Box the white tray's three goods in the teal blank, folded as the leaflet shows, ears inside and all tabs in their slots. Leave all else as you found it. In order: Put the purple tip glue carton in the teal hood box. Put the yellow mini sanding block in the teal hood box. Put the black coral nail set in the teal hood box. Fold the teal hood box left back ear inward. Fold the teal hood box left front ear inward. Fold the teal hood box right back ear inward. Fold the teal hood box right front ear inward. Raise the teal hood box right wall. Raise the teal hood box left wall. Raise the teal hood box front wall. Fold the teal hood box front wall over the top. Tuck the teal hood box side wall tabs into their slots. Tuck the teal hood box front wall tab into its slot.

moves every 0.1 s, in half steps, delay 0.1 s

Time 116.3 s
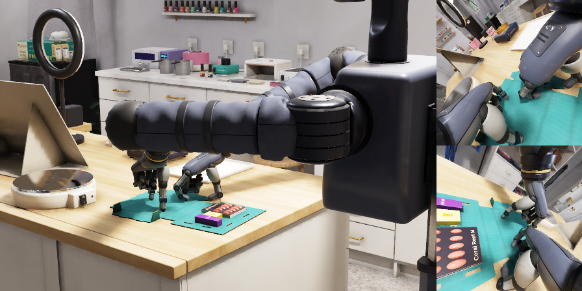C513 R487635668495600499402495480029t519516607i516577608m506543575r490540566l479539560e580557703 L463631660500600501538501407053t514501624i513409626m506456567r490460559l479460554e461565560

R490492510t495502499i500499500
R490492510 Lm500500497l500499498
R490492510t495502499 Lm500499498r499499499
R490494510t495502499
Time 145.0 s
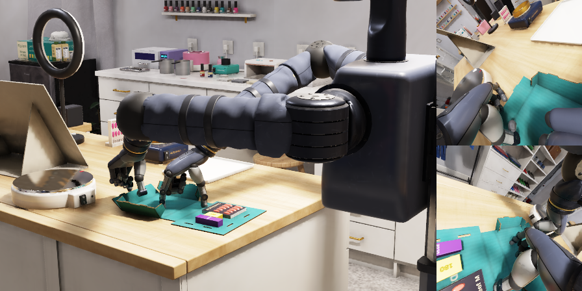C513 R478631652498600500401498487058t515494624i514592626m506543572r490541564l478540558e565552695 L450630666504600494553493416021t516482607i519436601m506456574r490460566l479461560e465562570

L504494494488510494500i499499501
Ri501502500m500500501 L500488496484514490500i498486506
L506494494480516487500i497485506
L506496492476518489500i498489505
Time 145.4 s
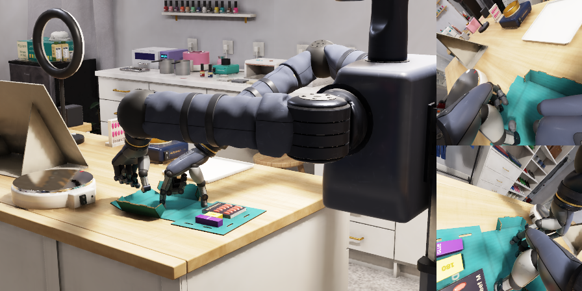C513 R478631652499600500401499487058t514495624i514593626m506543573r490541564l478540558e565552695 L453627662509598480543478412025t516482607i517428605m506456574r490460566l479461560e466562571

L506500494476518489500i499494503
L506502496478516489500
L504506496482514491500
L502508498486512494500
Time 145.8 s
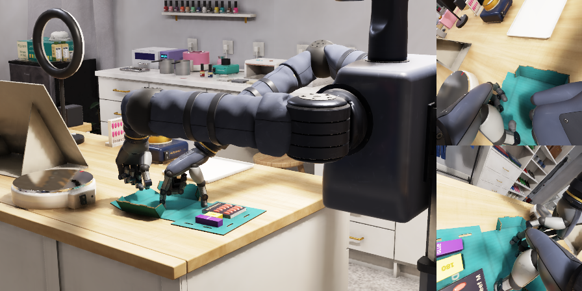C513 R478631652499600500401499487058t515495624i514593626m506543573r490541564l478540558e565552695 L456626660512593465530463412027t516482607i516424607m506456574r490460566l479461560e469562577

L498508500490506496500
hold
hold
L492506504500500500500
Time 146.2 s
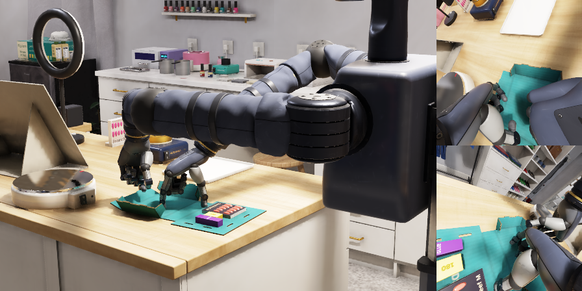C513 R478631652498600500401499487058t515495624i514593626m506543573r490541564l478540558e565552695 L456626659512592462529460413027t516482607i516424607m506456574r490460566l479461560e470562579

hold
L492498506502498500500
L490482506508494502500
L486478508514488504500e485476474
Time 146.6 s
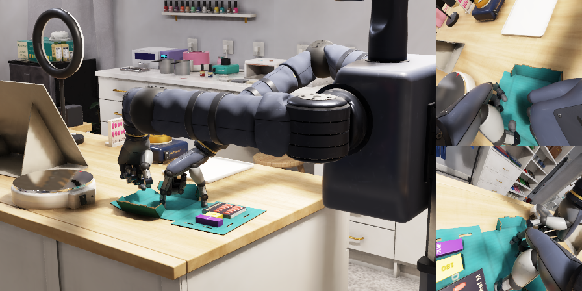C513 R478631652498600500401499487058t515495624i514593626m506543573r490541564l478540558e565552695 L456622660512594467532465412027t516482607i516424607m506456574r490460566l479461560e469561577

L480490511518484507500
L478502515520484509500
L477506517522482511500
L477506519522482511500
